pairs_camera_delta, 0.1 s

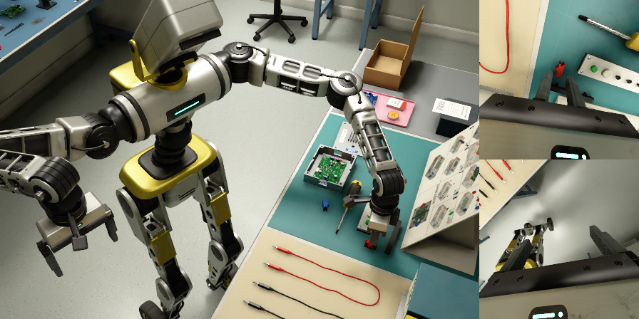R -300 181 966, 2 70 71, -76 48 -45, 110. L 363 205 1332, 3 71 70, 34 -67 66, 26. Base. Camera 2005, -2 -70 -71

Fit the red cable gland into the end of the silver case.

R: position x=+0 y=+0 z=+0 | L: position x=+0 y=+1 z=+1 | base forward=+0 left=+0 turn_left=+0.0
